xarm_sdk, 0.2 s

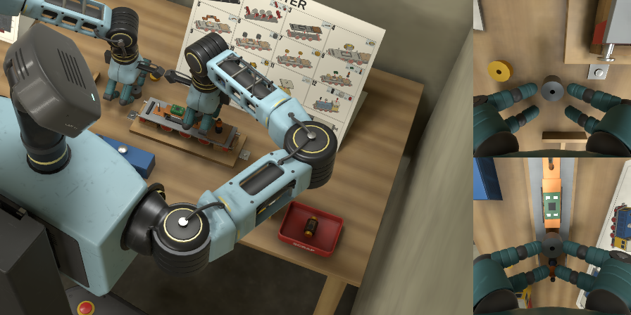R 450 -46 80, 0 0 -100, 99 17 0, 20, tips 19 -18 109, 19 18 109, -19 11 106, -19 -11 106. L 469 173 -2, 0 0 -100, -98 -18 0, 35, tips 19 26 110, 19 -26 110, -19 -26 110, -19 26 110. Base. Camera -388 -540 1459, 48 24 -84, 52 -85 6
right.set_servo_cartesian([450.1, -46.4, 79.6, 179.9, 0.1, 99.7])
right.set_gripper_position(151)
right.move_thumb(18.6, -17.8, 109.1)
right.move_index(18.6, 18.3, 109.3)
right.move_middle(-18.6, 10.9, 106.0)
right.move_ring(-18.6, -11.3, 105.8)
left.set_servo_cartesian([469.4, 173.3, -2.0, 179.8, -0.1, -79.9])
left.set_gripper_position(270)
left.move_thumb(18.6, 25.7, 110.0)
left.move_index(18.6, -26.0, 110.4)
left.move_middle(-18.6, -26.0, 110.3)
left.move_ring(-18.6, 25.7, 110.2)
base.move(0.0, 0.0, 0.0)

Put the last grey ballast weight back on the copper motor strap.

right.set_servo_cartesian([449.7, -46.1, 74.1, 179.9, 0.1, 99.7])
right.set_gripper_position(35)
right.move_thumb(18.6, -12.8, 106.8)
right.move_index(18.6, 11.1, 105.2)
right.move_middle(-18.6, 10.6, 105.7)
right.move_ring(-18.6, -11.0, 105.5)
left.move_thumb(18.6, 26.2, 109.9)
left.move_index(18.6, -26.0, 110.3)
left.move_middle(-18.6, -25.1, 110.0)
left.move_ring(-18.6, 26.0, 110.3)
base.move(0.2, 0.1, 0.0)
